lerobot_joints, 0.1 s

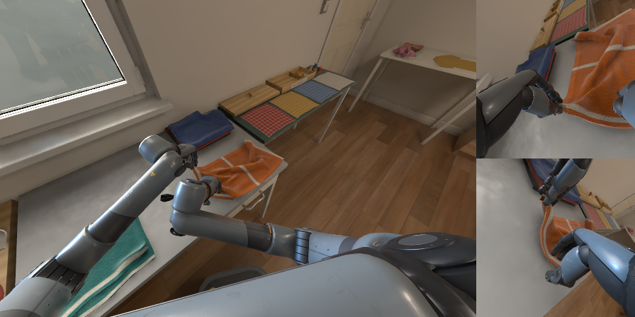R joints 18 6 -61 106 -18 -108 78, 427 34 802, -7 -5 -100, 94 -35 -5, 34, tips 17 21 123, 26 72 125, 6 72 124, -15 72 121. L joints 24 34 -38 112 28 -72 26, 565 86 841, 0 0 -100, -89 45 0, 0, tips 15 -38 125, 24 -55 126, 6 -55 125, -13 -48 121. Torso joints 621. Base. Head -12 50. Camera 125 -16 1372, 63 -13 -77, -21 -98 0
{"right_j1.pos": 17.6, "right_j2.pos": 5.7, "right_j3.pos": -60.9, "right_j4.pos": 105.6, "right_j5.pos": -17.7, "right_j6.pos": -108.2, "right_j7.pos": 78.2, "right_grip.pos": 36, "right_thumb_x.pos": 16.8, "right_thumb_y.pos": 21.4, "right_thumb_z.pos": 123.4, "right_index_x.pos": 25.8, "right_index_y.pos": 72.0, "right_index_z.pos": 124.8, "right_middle_x.pos": 5.6, "right_middle_y.pos": 72.0, "right_middle_z.pos": 124.1, "right_ring_x.pos": -14.8, "right_ring_y.pos": 72.0, "right_ring_z.pos": 121.3, "left_j1.pos": 24.1, "left_j2.pos": 34.4, "left_j3.pos": -37.6, "left_j4.pos": 112.4, "left_j5.pos": 27.9, "left_j6.pos": -71.9, "left_j7.pos": 25.7, "left_grip.pos": 0, "left_thumb_x.pos": 15.4, "left_thumb_y.pos": -38.1, "left_thumb_z.pos": 125.0, "left_index_x.pos": 24.1, "left_index_y.pos": -54.8, "left_index_z.pos": 126.1, "left_middle_x.pos": 5.6, "left_middle_y.pos": -54.9, "left_middle_z.pos": 125.2, "left_ring_x.pos": -12.6, "left_ring_y.pos": -47.7, "left_ring_z.pos": 121.2, "t1.pos": 621.2, "forward.pos": 0.0, "left.pos": 0.0, "turn_left.pos": 0.0, "pan.pos": -12.0, "tilt.pos": 50.1}

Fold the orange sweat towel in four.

{"right_j1.pos": 17.0, "right_j2.pos": 9.7, "right_j3.pos": -64.1, "right_j4.pos": 109.5, "right_j5.pos": -21.4, "right_j6.pos": -104.8, "right_j7.pos": 78.0, "right_grip.pos": 36, "right_thumb_x.pos": 16.9, "right_thumb_y.pos": 21.4, "right_thumb_z.pos": 123.4, "right_index_x.pos": 25.8, "right_index_y.pos": 71.9, "right_index_z.pos": 124.8, "right_middle_x.pos": 5.6, "right_middle_y.pos": 72.0, "right_middle_z.pos": 124.1, "right_ring_x.pos": -14.8, "right_ring_y.pos": 72.0, "right_ring_z.pos": 121.3, "left_j1.pos": 24.1, "left_j2.pos": 34.4, "left_j3.pos": -37.6, "left_j4.pos": 112.4, "left_j5.pos": 27.9, "left_j6.pos": -71.9, "left_j7.pos": 25.7, "left_grip.pos": 0, "left_thumb_x.pos": 19.0, "left_thumb_y.pos": -64.1, "left_thumb_z.pos": 115.2, "left_index_x.pos": 23.3, "left_index_y.pos": -39.1, "left_index_z.pos": 120.1, "left_middle_x.pos": 5.6, "left_middle_y.pos": -47.6, "left_middle_z.pos": 121.7, "left_ring_x.pos": -13.1, "left_ring_y.pos": -48.1, "left_ring_z.pos": 121.1, "t1.pos": 621.2, "forward.pos": 0.1, "left.pos": 0.0, "turn_left.pos": 0.0, "pan.pos": -11.9, "tilt.pos": 50.0}
